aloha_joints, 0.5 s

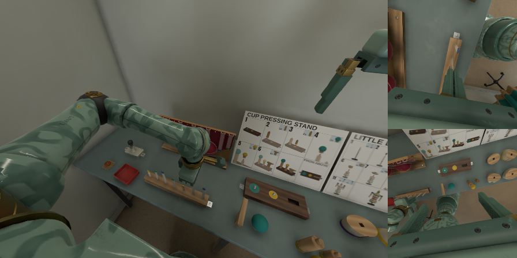R joints 136 37 -103 95 -100 124 -166, 432 -182 499, 0 0 -100, 0 -100 0, 110. L joints 88 37 -100 125 106 -98 30, 345 121 175, 0 0 -100, -100 1 0, 1. Torso joints 373. Base. Head 22 42. Camera 132 31 637, 69 28 -67, 37 -93 0
[1.533, 0.641, -1.754, 2.189, 1.849, -1.702, 0.518, 0.01, 2.375, 0.643, -1.790, 1.660, -1.750, 2.165, -2.893, 1.00, 0.373, 0.000, 0.000, 0.000, 0.384, 0.732]

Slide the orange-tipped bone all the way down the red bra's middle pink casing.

[1.740, 0.667, -1.696, 2.218, 2.119, -1.770, 0.519, 0.00, 2.375, 0.642, -1.790, 1.659, -1.749, 2.165, -2.893, 1.00, 0.373, 0.000, 0.000, 0.000, 0.381, 0.730]
